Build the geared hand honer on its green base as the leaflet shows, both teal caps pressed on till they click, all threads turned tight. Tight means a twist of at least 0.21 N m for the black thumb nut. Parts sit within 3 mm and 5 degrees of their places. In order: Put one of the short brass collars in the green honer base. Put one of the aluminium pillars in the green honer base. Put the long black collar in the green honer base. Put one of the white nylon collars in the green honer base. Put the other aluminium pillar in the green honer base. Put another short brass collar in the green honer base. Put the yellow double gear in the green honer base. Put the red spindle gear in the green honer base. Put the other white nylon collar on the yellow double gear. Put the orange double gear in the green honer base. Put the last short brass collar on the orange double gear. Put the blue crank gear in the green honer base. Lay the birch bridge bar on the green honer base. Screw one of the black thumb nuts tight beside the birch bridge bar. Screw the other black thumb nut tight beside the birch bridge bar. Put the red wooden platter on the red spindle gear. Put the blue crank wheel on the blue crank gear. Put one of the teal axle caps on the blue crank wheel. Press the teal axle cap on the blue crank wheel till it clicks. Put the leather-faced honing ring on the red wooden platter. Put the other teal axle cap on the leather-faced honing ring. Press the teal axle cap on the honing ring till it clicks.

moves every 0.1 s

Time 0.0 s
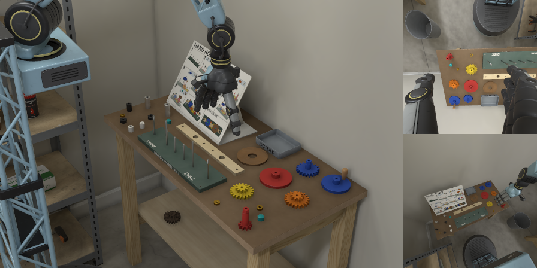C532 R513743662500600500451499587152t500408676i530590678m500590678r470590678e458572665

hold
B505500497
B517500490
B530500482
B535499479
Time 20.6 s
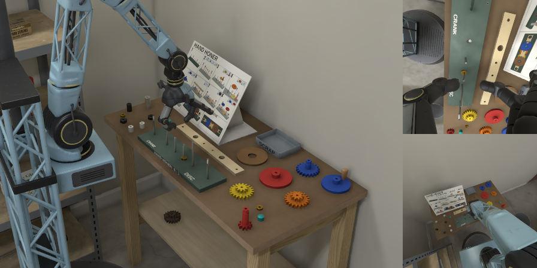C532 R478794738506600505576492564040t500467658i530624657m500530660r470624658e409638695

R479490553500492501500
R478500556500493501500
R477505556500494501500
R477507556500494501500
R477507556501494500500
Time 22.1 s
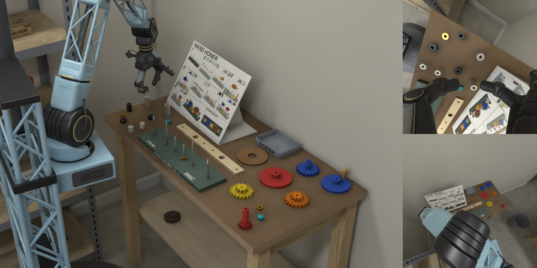C532 R445801823503600504551495586040t500467658i530624657m500530660r470625657e418652736

R484524539501494500500
R489531526501494500500
R496529513501495500500
R499520504
R500509500501499500500
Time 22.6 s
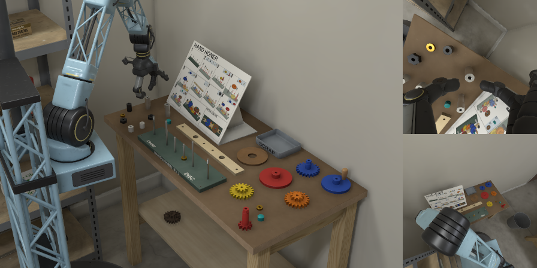C532 R441814833503600505544495589040t500467658i530624657m500530660r470625657e422661750

R500503499
hold
hold
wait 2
R500504500
R500510501
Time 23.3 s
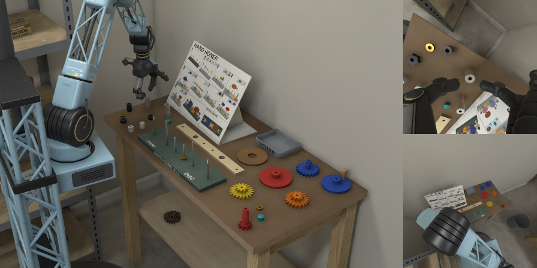C532 R441814833503600505544494590040t500467658i530624657m500530660r470625657e422661751

R500515502
R500517502
R500516500
R500513500
R500507500500500500500
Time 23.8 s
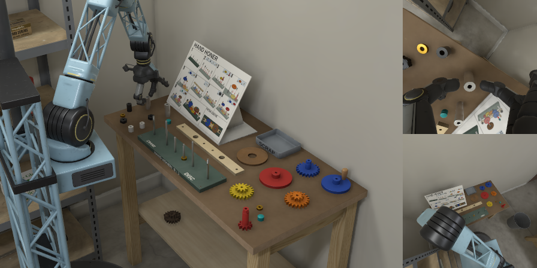C532 R441822833503600505544494590040t500467658i530624657m500530660r470625657e423665755

hold
hold
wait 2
Rt500502500m500498500
Rt500506500m500495500
Rt500509500m500492500
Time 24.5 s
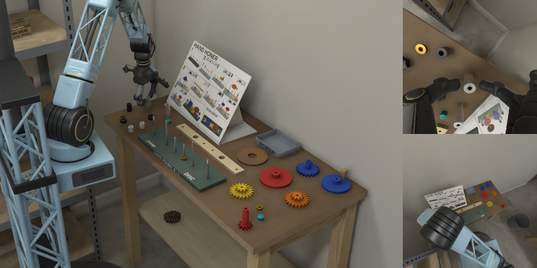C532 R441823833503600505544494590034t500470658i530624657m500528660r470625657e423665756

Rt500511500m500489500
Rt500510500m500489500
Rt500508500m500495500
Rt500496499m500498499
Rt500498498i500497503m500494496r500495504
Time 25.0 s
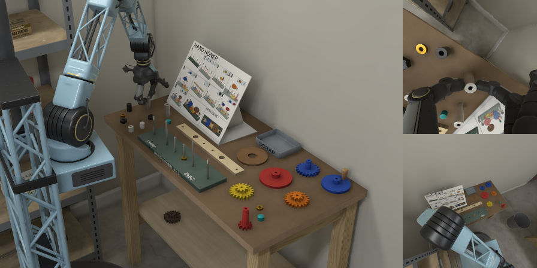C532 R441823833503600505544494590021t500477658i530624657m500521661r470625657e423665756

Rt500500497i500494505m500489494r500493506
Rt500504497i500493506r500493506
Rt500507497i500492506m500489496r500492506
R500494500t500508497i500492506r500492506
R501485499500501500500i500492506r500492506
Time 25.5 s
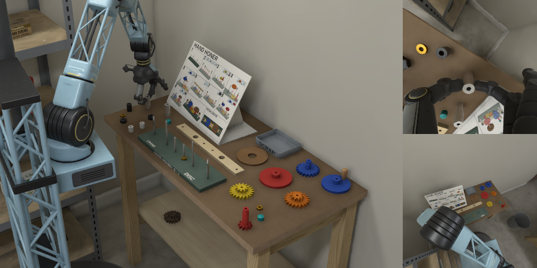C532 R441821833503600505544495590018t500476657i530614665m500517659r470613666e423665755

R501472494500504500500i500492505r500492505
R502462487500506500500i500492505r500492505
R505459474500507500500i500492505r500492505
R507463461500508500500i500492505r500492505
R510471451500508501500t500508497i500492504m500490496r500493504
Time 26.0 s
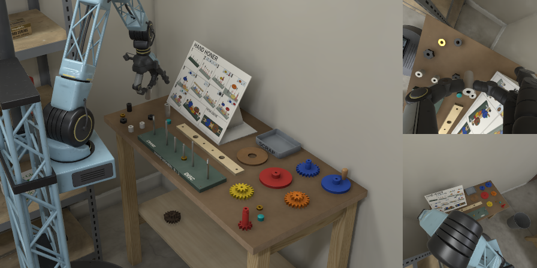C532 R443804821503600505554494584016t500477657i530602673m500516659r470602673e418654741

R510477448499508501500i500493504
R511481446499508500500
R510481446499508500500i500496502m500489495r500498501
R510480445499508500500
R511480445499507501500
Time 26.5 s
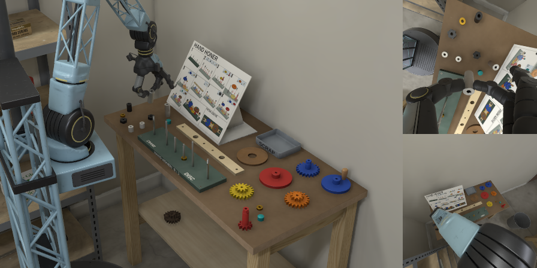C532 R448793793504600505565494575015t500478658i530595676m500516660r470598675e411643718

R510481447499507501500
R509483450499507500500
R508491460499507500500
R506500470499506500500
R504509484499504500500
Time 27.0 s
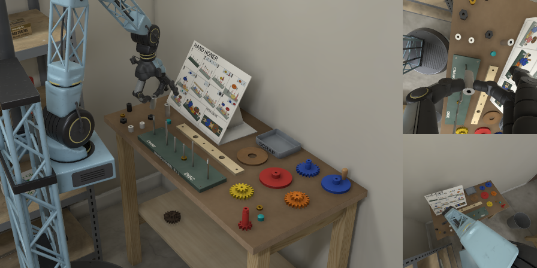C532 R452789773504600504574494567015t500478658i530595676m500516660r470598676e403638702

R502512492499503500500
R501509498
hold
hold
hold
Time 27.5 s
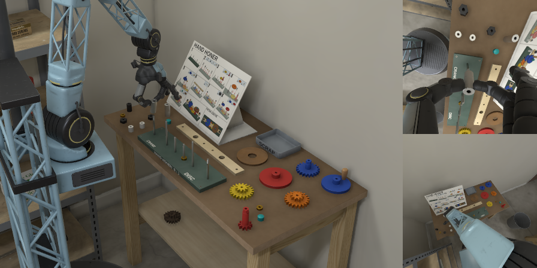C532 R452792772504600503575495566015t500478658i530595676m500516660r470598676e404638703

R499502501497500498500
R498503501493500495500
R497505503489500493500
R497507503487500491500
R498509503489500492500
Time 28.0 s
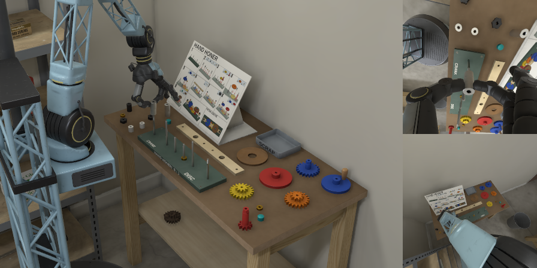C532 R451794772514598488575498567015t500478658i530595676m500516660r470598676e405640710

R499509502493500494500
R500510500496500497500
R500512499
R500518500
R500524500
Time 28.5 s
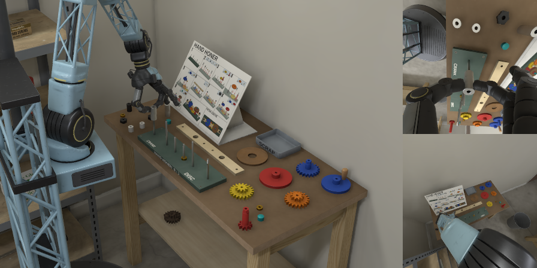C532 R451801772518597483574498567015t500478658i530595676m500516660r470598676e408642718

R500529500
R500530500
R500529499
R500527499
R500520499
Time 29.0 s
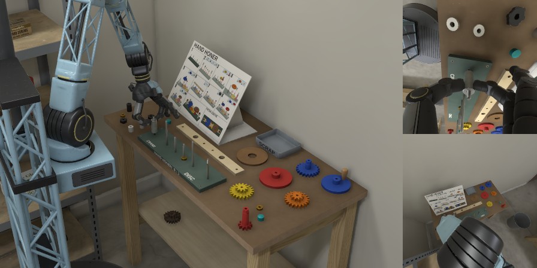C532 R451816772517597483575498567015t500478658i530595676m500516660r470598676e414648730

R501513500
hold
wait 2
Rt500506497m500491496
Rt500502499m500497499
R501498499t500499500m500501500
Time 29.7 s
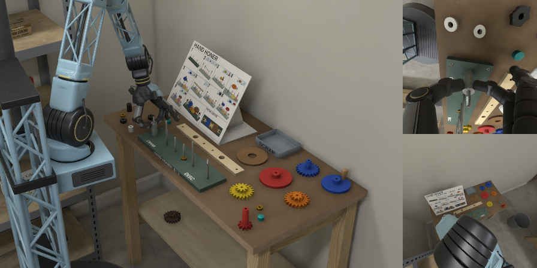C532 R451818772518597483574498567015t500478658i530595676m500516660r470598676e415649733

hold
R500498499t500499500
R500497500t500498500m500501500
R500494500t500496500m500503500
R500490501501501501500t500493500i500510495m500509500r500509495
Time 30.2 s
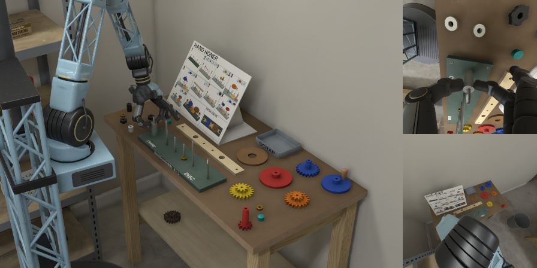C532 R451817772518597483575498567019t500476658i530595676m500518660r470598676e414648732

R497483504502503501500t500491501i500517491m500511500r500516491
R494478510503506502500t500492500i500520488m500510500r500520487
R487483522503508502500t500496500i500516489r500517487
R482492533504509502500i500513490
R477501543504509502500i500510492r500509492
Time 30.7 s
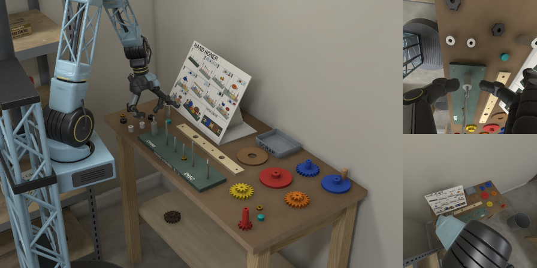C532 R446809781514598487581497558039t500467658i530617663m500530661r470616665e412646728

R475503546504509503500r500508493
R474504547505510503500i500504497
R473505547505510502500r500506494
R473504547506509502500r500503497
R473504547506509502500r500503497
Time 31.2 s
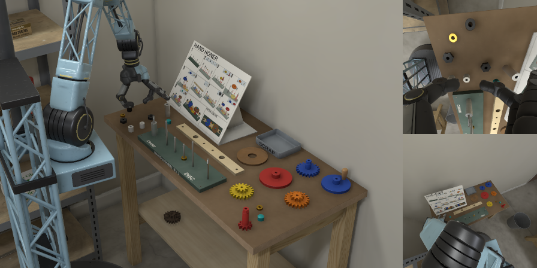C532 R433811805508599492590496543039t500467658i530625657m500530661r470619662e411651740

R474504546506509502500r500503497
R475505545505509501500r500503497
R479510537505509501500r500503497
R485515526505508501500
R493516513504505501500r500505496
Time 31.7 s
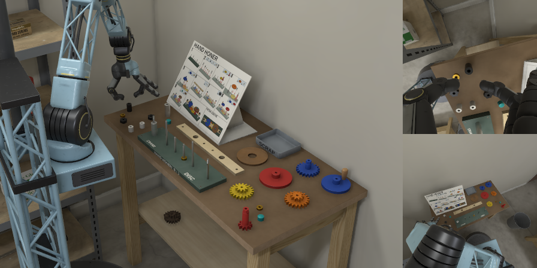C532 R422816826506600499596495528039t500467658i530625657m500530661r470615665e407658752

R497514505503503501500r500506495
R500508501
R500503499501501500500r500505496
Rr500505496
Rr500505496
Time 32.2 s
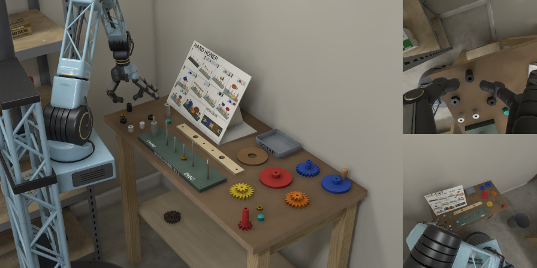C532 R421819827505600501597495525039t500467658i530625657m500530661r470621660e407659754

Rr500504497
hold
hold
R501500500
hold
hold
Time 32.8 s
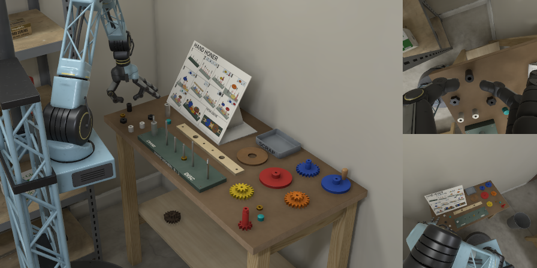C532 R421819827505600501597495525039t500467658i530625657m500530661r470624658e407660754

hold
R500504500t500501500m500499500
R500510500
R500515500
R500517501
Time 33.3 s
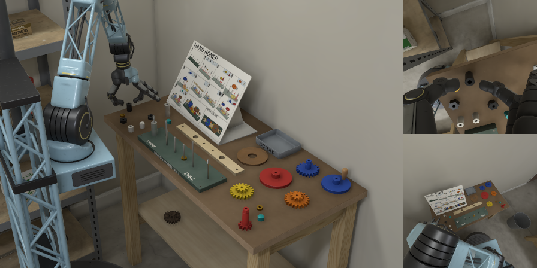C532 R421824827505600501597495525038t500468658i530625657m500529660r470624658e408661756

R501516501
R501513500
R500507499
hold
hold
